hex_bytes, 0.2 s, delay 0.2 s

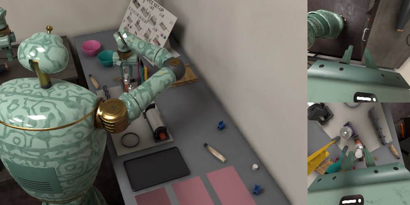R -127 1014 1213, 0 100 -1, -100 0 0, 31. L -647 897 1205, 0 100 0, -31 0 95, 36. Base. Camera 1160, 0 70 71, 100 0 0

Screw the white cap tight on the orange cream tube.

80180080080F7EA2C5B77800800800800800800AD2800800800
